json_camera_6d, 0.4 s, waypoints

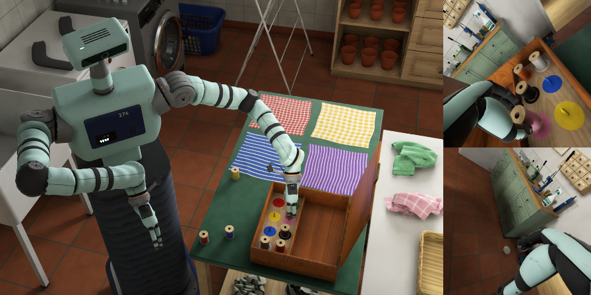R -210 269 1581, 5 72 69, 39 63 -67, 81, tips 13 -10 103, 18 89 104, 3 90 105. L 246 228 1843, 4 72 70, -4 -69 72, 25, tips 12 -20 104, 18 -58 105, 3 -58 105. Base. Camera 1550, -5 -72 -69
{"right": {"position": [-0.210, 0.269, 1.581], "rotation": [0.920, -0.303, 0.249, 0.389, 0.627, -0.675], "gripper": 0.081, "thumb": [0.013, -0.010, 0.103], "index": [0.018, 0.089, 0.104], "middle": [0.003, 0.090, 0.105]}, "left": {"position": [0.246, 0.228, 1.843], "rotation": [-0.998, 0.061, 0.002, -0.041, -0.695, 0.718], "gripper": 0.025, "thumb": [0.012, -0.020, 0.104], "index": [0.018, -0.058, 0.105], "middle": [0.003, -0.058, 0.105]}, "base": [0.000, 0.000, 0.000]}

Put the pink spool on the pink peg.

{"right": {"position": [-0.210, 0.269, 1.581], "rotation": [0.920, -0.303, 0.248, 0.389, 0.627, -0.675], "gripper": 0.081, "thumb": [0.013, -0.010, 0.103], "index": [0.018, 0.089, 0.104], "middle": [0.003, 0.090, 0.105]}, "left": {"position": [0.246, 0.235, 1.851], "rotation": [-0.998, 0.061, 0.001, -0.042, -0.695, 0.718], "gripper": 0.010, "thumb": [0.014, -0.031, 0.102], "index": [0.017, -0.053, 0.104], "middle": [0.003, -0.053, 0.104]}, "base": [0.000, 0.000, 0.000]}
